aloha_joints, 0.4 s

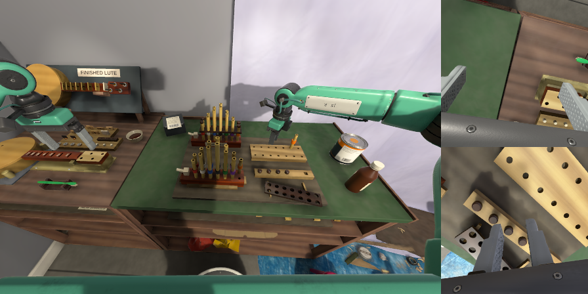R joints 103 41 -109 92 -81 80 -1, 637 -239 1083, 0 0 -100, 76 -65 0, 27. L joints 101 79 -84 110 98 -105 32, 481 467 1201, 0 0 -100, 0 100 0, 110. Torso joints 732. Base. Camera 137 0 1526, 72 0 -70, -1 -100 0
[1.765, 1.379, -1.467, 1.919, 1.708, -1.832, 0.560, 1.00, 1.801, 0.719, -1.902, 1.610, -1.407, 1.390, -0.017, 0.25, 0.732, 0.000, 0.000, 0.000]

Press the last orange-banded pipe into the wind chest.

[1.765, 1.379, -1.467, 1.918, 1.708, -1.833, 0.560, 1.00, 1.783, 0.760, -1.925, 1.380, -1.382, 1.394, -0.150, 0.25, 0.731, 0.000, 0.000, 0.000]
